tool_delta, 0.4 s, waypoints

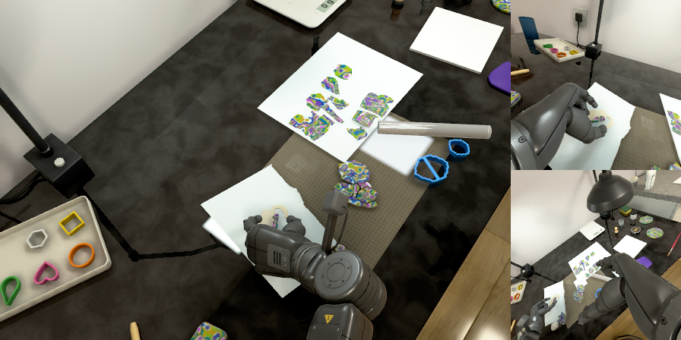R 330 398 407, -76 63 -18, -2 25 97, 96, tips 15 -12 123, 21 106 124, 4 106 125, -13 107 122, -28 104 102. L -22 685 326, 4 70 71, 100 0 -6, 25, tips 15 -19 124, 15 -75 125, 6 -44 74, -10 -40 66, -21 -39 60. Camera 713, -7 85 53, 100 8 0

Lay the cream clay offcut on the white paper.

R500500500500500500500 L522499441500500500506t500505500i500496500m500500500r500500500l500500499
